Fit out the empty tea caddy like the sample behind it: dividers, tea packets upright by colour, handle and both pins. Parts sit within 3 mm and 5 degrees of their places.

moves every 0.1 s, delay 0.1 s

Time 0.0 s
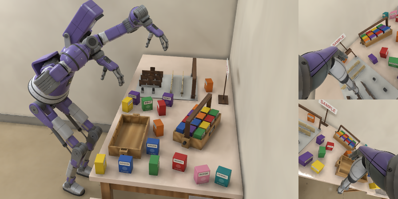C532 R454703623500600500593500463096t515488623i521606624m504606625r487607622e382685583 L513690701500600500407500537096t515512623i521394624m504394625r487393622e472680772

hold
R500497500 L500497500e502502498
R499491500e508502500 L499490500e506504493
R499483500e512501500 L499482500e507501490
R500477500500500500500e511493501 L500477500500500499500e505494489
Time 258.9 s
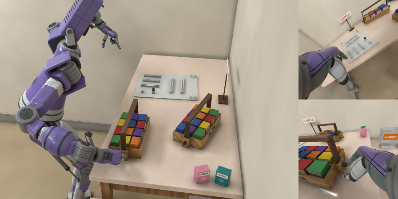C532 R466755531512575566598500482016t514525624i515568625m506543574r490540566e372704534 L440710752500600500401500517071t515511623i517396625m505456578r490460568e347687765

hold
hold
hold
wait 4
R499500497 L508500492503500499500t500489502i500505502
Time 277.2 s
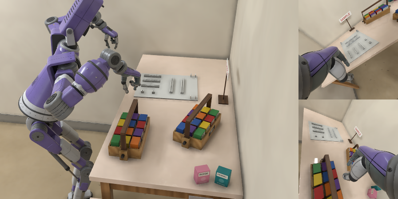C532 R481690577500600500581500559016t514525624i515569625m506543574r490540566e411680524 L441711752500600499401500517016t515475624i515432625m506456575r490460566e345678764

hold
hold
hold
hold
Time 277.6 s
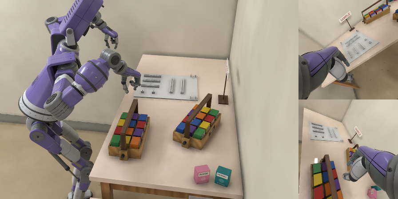C532 R481690577500600500581500559016t514525624i515569625m506543574r490540566e411680524 L441711752500600499401500517016t515475624i515432625m506456575r490460566e345678764

hold
hold
hold
hold
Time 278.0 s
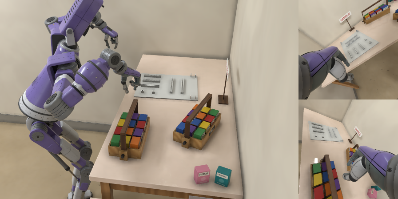C532 R481690577500600500581500559016t514525624i515569625m506543574r490540566e411680524 L441711752500600499401500517016t515475624i515432625m506456575r490460566e345678764

done
